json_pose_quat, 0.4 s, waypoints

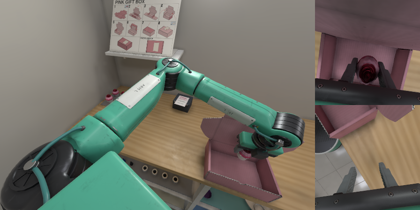R 579 -292 163, 2 15 -99, 100 2 2, 51. L 542 -59 123, 23 9 -97, 34 -94 -1, 43. Base. Head 39 38. Camera 122 52 572, 60 50 -62, 63 -77 0
{"right": {"position": [0.579, -0.292, 0.163], "rotation": [0.046, -0.697, -0.712, -0.063], "gripper": 0.051}, "left": {"position": [0.542, -0.059, 0.123], "rotation": [0.026, -0.977, -0.170, -0.124], "gripper": 0.043}, "base": [0.000, 0.000, 0.000], "head": [0.688, 0.671]}

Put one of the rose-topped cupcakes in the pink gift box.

{"right": {"position": [0.579, -0.291, 0.163], "rotation": [0.046, -0.697, -0.712, -0.062]}, "left": {"position": [0.568, -0.100, 0.064], "rotation": [0.022, -0.978, -0.166, -0.125], "gripper": 0.042}, "head": [0.686, 0.672]}
